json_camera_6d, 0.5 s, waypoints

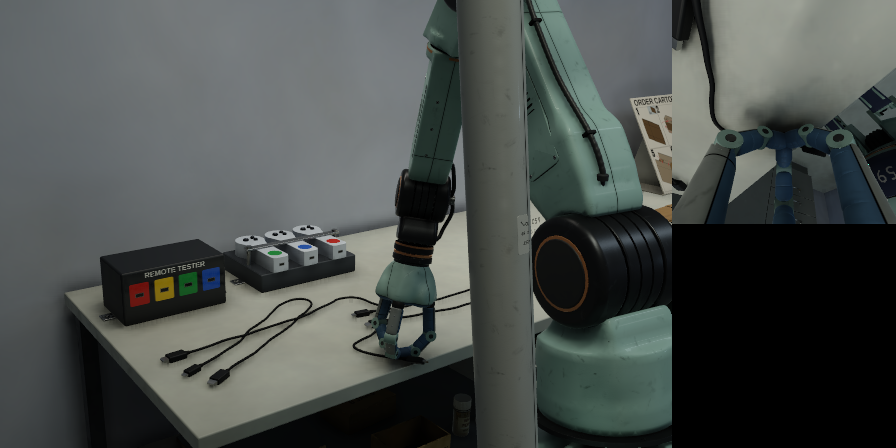R 92 204 1135, -15 98 12, 63 19 -75, 0, tips 0 -4 134, 6 4 135, -6 3 133. Base. Camera 525, 1 -96 -29
{"arm": {"position": [0.092, 0.204, 1.135], "rotation": [0.762, 0.038, 0.647, 0.630, 0.191, -0.753], "gripper": 0.000, "thumb": [0.000, -0.004, 0.134], "index": [0.006, 0.004, 0.135], "middle": [-0.006, 0.003, 0.133]}, "base": [0.000, 0.000, 0.000]}

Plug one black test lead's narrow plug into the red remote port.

{"arm": {"position": [0.091, 0.207, 1.135], "rotation": [0.762, 0.038, 0.647, 0.630, 0.192, -0.753], "gripper": 0.036, "thumb": [0.000, 0.022, 0.108], "index": [-0.025, -0.015, 0.092], "middle": [0.023, -0.014, 0.095]}, "base": [0.000, 0.000, 0.000]}
